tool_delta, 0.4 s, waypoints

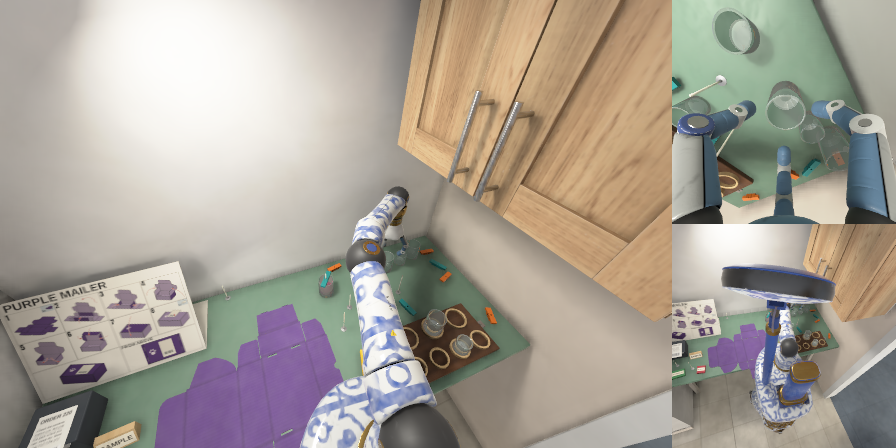R 207 716 694, 0 100 -1, 72 1 70, 71, tips 0 -44 146, 38 22 147, -37 22 146. Base. Head -14 40. Camera 1607, 0 64 77, 100 0 0

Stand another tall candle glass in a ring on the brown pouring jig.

R500503513500501500501t500500500i500500500m500500500
